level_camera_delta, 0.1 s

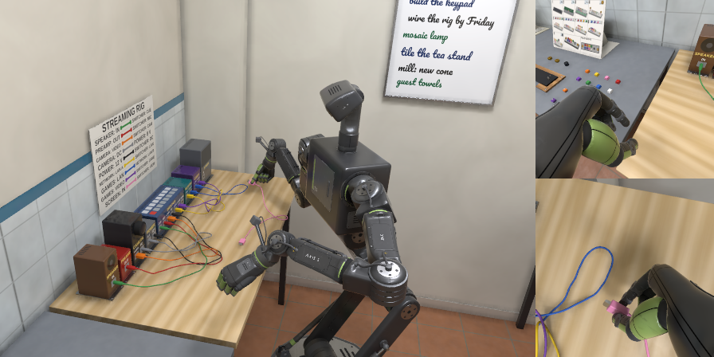R -32 957 2031, -60 69 -40, 22 63 75, 1, tips 17 35 124, 17 56 125, 6 45 63, -10 43 56, -22 42 51. L -85 845 1099, -29 87 39, 81 1 58, 10, tips 15 -29 124, 15 -65 126, 6 -43 74, -10 -40 66, -21 -39 59. Base. Camera 1826, 2 42 91, 100 -4 0

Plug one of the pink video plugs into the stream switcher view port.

R502496501483506505499t503521492i503479490m500499501r500500500l501499500 L500500500500500500499t499499500i500500500m500501499r500500499l500500500 B500500500
